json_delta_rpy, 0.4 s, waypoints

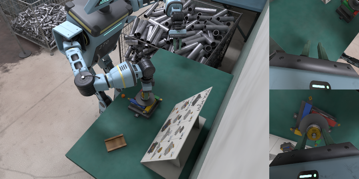R 539 -183 115, 0 0 -100, -66 75 0, 52. L 504 256 148, 40 -51 -76, -78 -62 0, 25. Base. Camera 922 -791 1003, -39 51 -76, 81 59 -1

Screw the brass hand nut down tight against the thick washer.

{"right": {"position": {"x": -0.1, "y": 0.0, "z": -0.2}, "rotation": {"roll": 0.0, "pitch": 0.0, "yaw": -0.5}, "grip": 0.11}, "base": {"forward": 0.1, "left": -0.1, "turn_left": 0.0}}
